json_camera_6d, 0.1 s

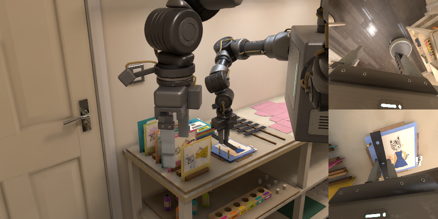R 267 137 1452, 6 89 46, 83 -30 47, 21. L 24 65 603, 4 93 35, 25 -35 90, 110. Base. Camera 1521, -4 -93 -35
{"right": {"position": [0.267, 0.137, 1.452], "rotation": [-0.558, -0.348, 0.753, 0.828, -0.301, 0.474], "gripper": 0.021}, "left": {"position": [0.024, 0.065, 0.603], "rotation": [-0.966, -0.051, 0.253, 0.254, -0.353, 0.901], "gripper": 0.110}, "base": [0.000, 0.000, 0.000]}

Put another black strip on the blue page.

{"right": {"position": [0.262, 0.139, 1.449], "rotation": [-0.581, -0.342, 0.739, 0.812, -0.308, 0.496], "gripper": 0.000}, "left": {"position": [0.025, 0.064, 0.604], "rotation": [-0.966, -0.052, 0.253, 0.255, -0.352, 0.901], "gripper": 0.110}, "base": [0.000, 0.000, 0.000]}
